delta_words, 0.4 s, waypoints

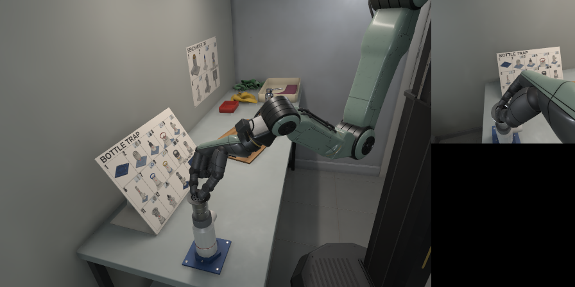R -80 392 507, -45 78 -43, -69 0 72, 0, tips 20 41 148, 22 68 150, 8 54 76, -13 52 67. Base. Camera 617, -5 47 88, 100 10 0

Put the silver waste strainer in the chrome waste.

R right 1 down 2 away 2 tipnear 2 tipleft 2 open 1t502512496i501488496m500500500r500500500
